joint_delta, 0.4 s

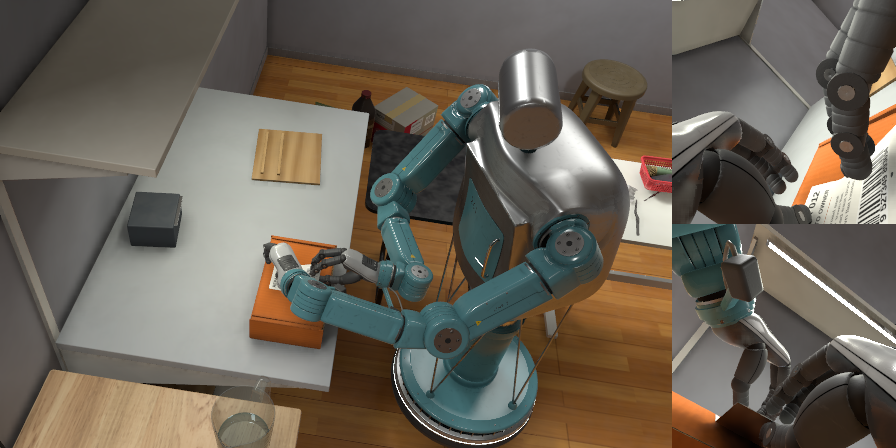R joints 58 -8 -84 83 -54 -108 93, 561 40 908, 84 -23 -49, 40 -32 86, 9, tips 15 34 123, 21 57 125, 4 59 125. L joints 67 8 -29 59 84 -67 -59, 646 -3 898, 12 -49 -86, -20 84 -50, 23, tips 15 -29 124, 22 -67 125, 4 -66 125. Torso joints 213. Base. Camera 862 918 2054, -24 -65 -73, -96 25 10

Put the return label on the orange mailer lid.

R480488474557476463455497t500503500i500500500m500500500 L498497500490501501490510t498510502i500500500m500500500 B500500500
